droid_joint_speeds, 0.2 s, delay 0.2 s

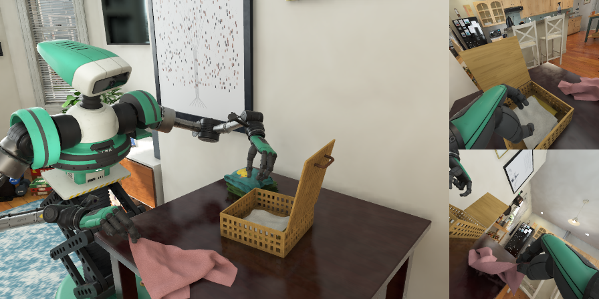R joints 5 47 -6 130 16 -19 29, 553 -174 854, 70 31 -64, 59 25 77, 0, tips 15 39 126, 23 50 126, 6 48 126, -11 43 56, -22 42 51. L joints 61 57 -28 95 82 -64 16, 625 253 904, 2 -45 -90, -97 20 -12, 36, tips 15 -21 124, 24 -72 125, 7 -72 125, -10 -40 66, -22 -39 60. Torso joints 138. Camera 1264 -603 1352, -63 71 -32, 75 66 -3

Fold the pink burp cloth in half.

[0.82, -0.04, -0.35, 0.17, 0.19, -1.19, 0.10, 0.99, 0.000, 0.000, 0.000, 0.000, 0.000, 0.000, 0.000, 0.000, 0.000, 0.000, 0.000, 0.000, 0.000, 0.000, 0.000, -0.21, 0.08, 0.10, 0.24, 0.00, 0.21, 0.36, 0.62, 0.000, 0.000, 0.000, 0.000, 0.000, 0.000, 0.000, 0.000, 0.000, 0.000, 0.000, 0.000, 0.000, 0.000, 0.000, 0.000]
